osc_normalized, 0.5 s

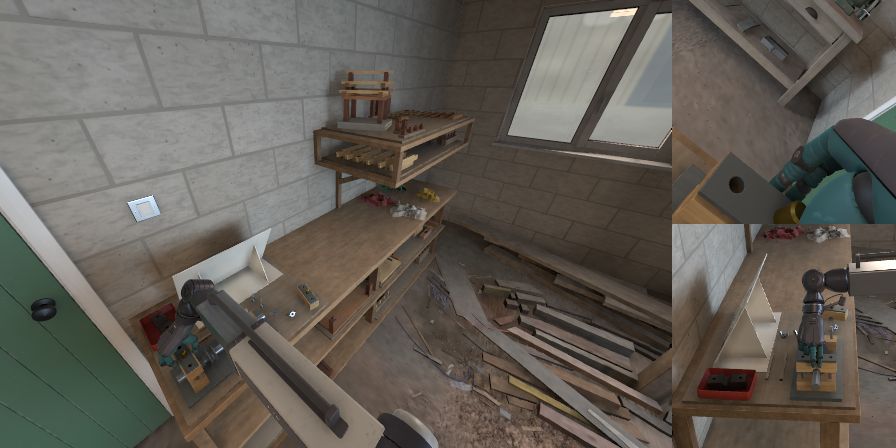R 642 229 935, 2 0 -100, -18 98 -1, 39, tips 15 15 122, 24 69 123, 6 69 123, -8 28 64, -17 31 56. Base. Camera 24 116 1684, 66 -53 -53, -62 -78 0

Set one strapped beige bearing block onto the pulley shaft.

[0.003, 0.006, -0.192, 0.010, -0.009, 0.000, 0.48, 0.000, 0.000, 0.000, 0.000, 0.000, 0.000, 0.000, 0.000, 0.000, 0.000, 0.000, 0.000, 0.000, 0.000, 0.000, 0.000, 0.000, 0.000]
